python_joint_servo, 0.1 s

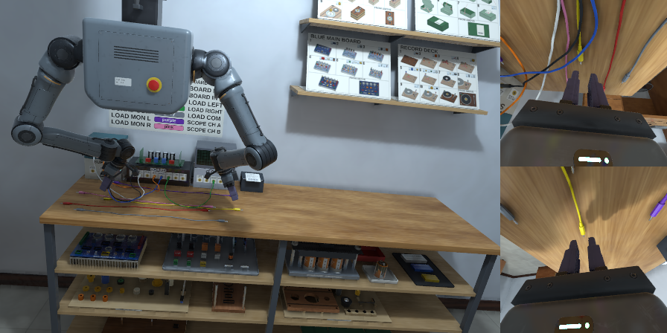R joints -24 35 -24 111 31 -87 95, 254 -381 871, -1 -42 -91, 100 -2 0, 20. L joints 6 35 -69 108 22 -100 124, 261 197 871, 9 42 -90, -98 21 0, 20. Torso joints 605. Base. Camera -1291 -240 1549, 94 -12 -32, -9 -99 11
right.servo_j([-0.418, 0.608, -0.417, 1.929, 0.548, -1.527, 1.666])
right.gripper.move(0.020)
left.servo_j([0.096, 0.606, -1.200, 1.892, 0.376, -1.738, 2.172])
left.gripper.move(0.020)
torso.move(0.605)
base.move(0.000, 0.000, 0.000)

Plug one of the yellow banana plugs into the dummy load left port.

right.servo_j([-0.416, 0.588, -0.407, 1.900, 0.546, -1.508, 1.659])
left.servo_j([0.096, 0.607, -1.200, 1.894, 0.375, -1.738, 2.171])
